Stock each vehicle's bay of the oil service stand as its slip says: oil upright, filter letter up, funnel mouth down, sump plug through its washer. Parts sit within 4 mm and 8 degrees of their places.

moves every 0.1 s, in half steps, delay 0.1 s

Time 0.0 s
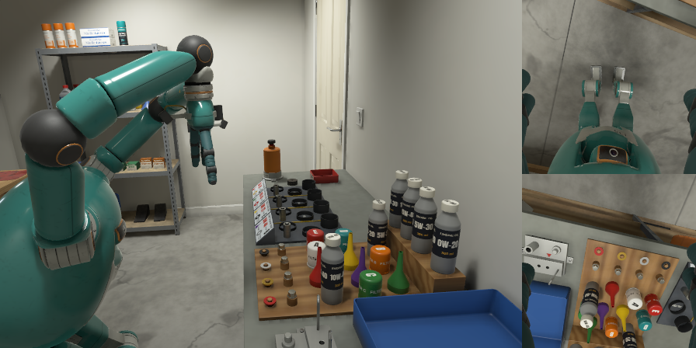C517 R468552431499600500467499594126t500425646i512574647m488574647e416525389 L453570516501600499533499406126t500575645i512426647m488426647e408534571

hold
R500494500 L500494500
R498482500e485474508 L498482500e510502501
R496466499500500498500e477454509 L496466497500500498500e514494502
R496452499e481448505 L496452499e510480499
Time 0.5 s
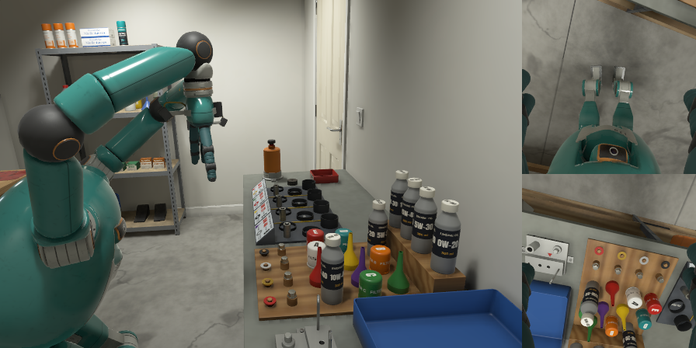C517 R468549431499600500467499594126t500425646i512574647m488574647e415523390 L452567516501600499533499406126t500575645i512426647m488426647e409534571

R496444497e491450505 L498444500e505472493
R496446499500500498500e494450503 L498446498500500500500e501466492
R498450500e492452501 L498450500500500498500e497464492
R498454500e494452501 L498454500e495462493
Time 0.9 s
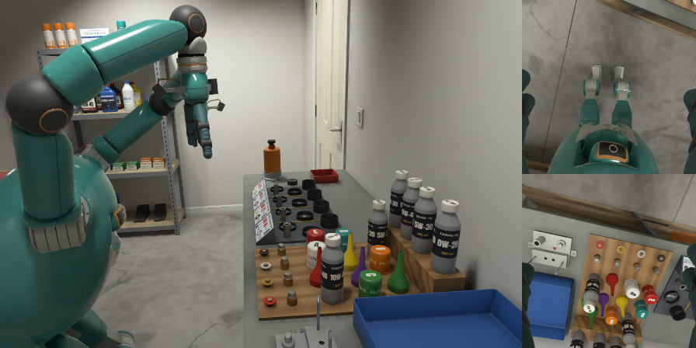C517 R467538431501600501467500594126t500425646i512574647m488574647e412512391 L452555515502600500533499406126t500575645i512426647m488426647e410528570

R498456500e492452499 L498456500e491460491
R498456500e492452499 L498456500e489458490
R498458498e494454499 L500458500e488460488
R500460500e496458499 L500460500e486460486
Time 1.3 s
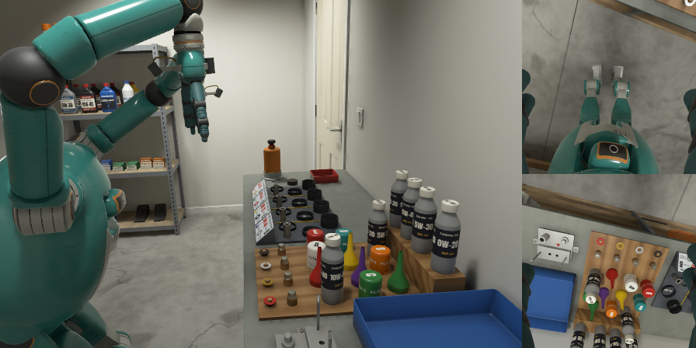C517 R466528431501600501467500594126t500425646i512574647m488574647e411501391 L451545515503600500533499406126t500575645i512426647m488426647e408519569

R502464500e500462498 L500464500e484464484
R506472503e504466501 L504470501e482468483
R510486503500500502500e508474503 L506488501500500502500e484478482
R514504504499500504500e515494506 L509508505499500504500e497500490
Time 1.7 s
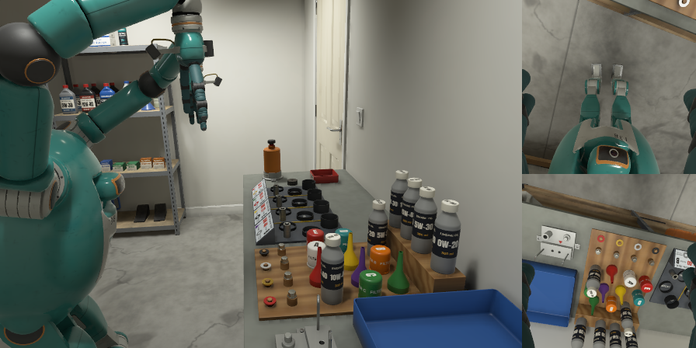C517 R467520431501600500467500595126t500425646i512574647m488574647e411491392 L452538515502600500533499406126t500575645i512426647m488426647e404510564

R510510503 L508510503
R506508501500500502500 L506510503
L498490500500500498500
hold
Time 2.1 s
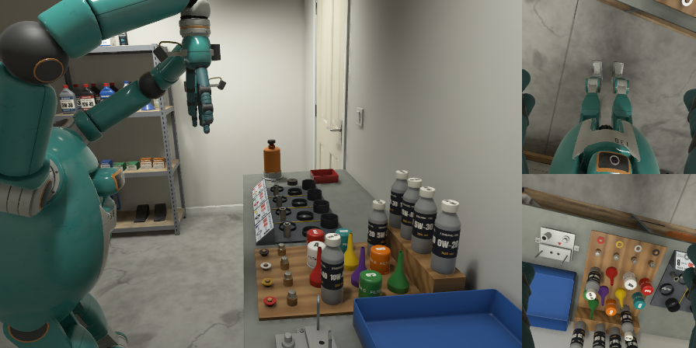C517 R469522432499600500467499595126t500425646i512574647m488574647e413492392 L453540516500600499533499406126t500575645i512426647m488426647e404512564

E501500
E515506
E541518
E575533
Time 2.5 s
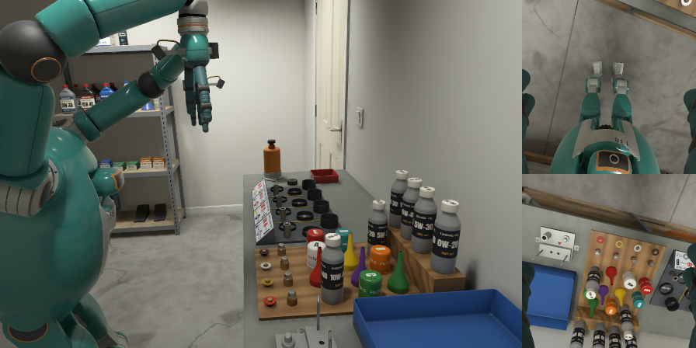C517 R468521431499600500467499594126t500425646i512574647m488574647e413492392 L453539516501600499533499406126t500575645i512426647m488426647e404511564

R498498500 E607546
E630555
E638559
E633557
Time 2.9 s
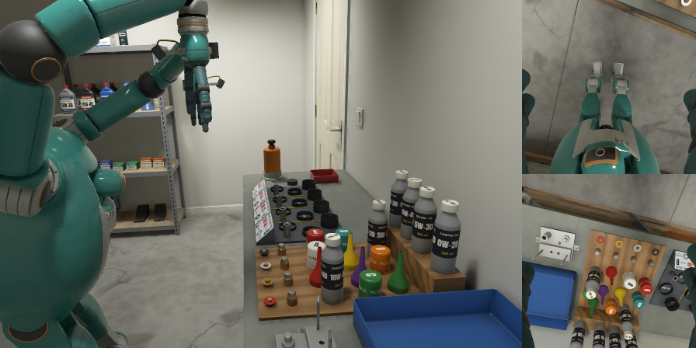C517 R468521431499600500467499594126t500425646i512574647m488574647e413492392 L453539516501600499533499406126t500575645i512426647m488426647e404511564

E613549
E582535
hold
hold
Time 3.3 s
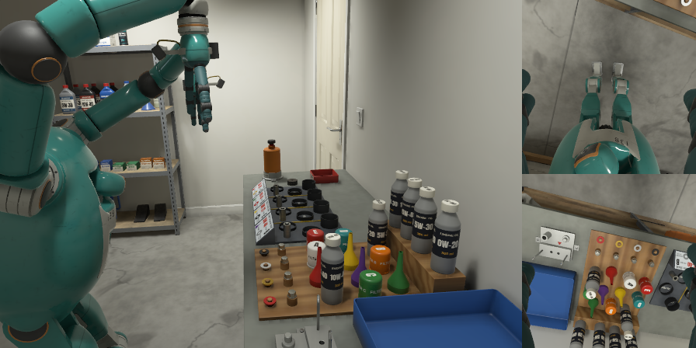C517 R468521431499600500467499594126t500425646i512574647m488574647e413492392 L453539516501600499533499406126t500575645i512426647m488426647e404511564

hold
hold
hold
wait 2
L497496521502496499500e486488513
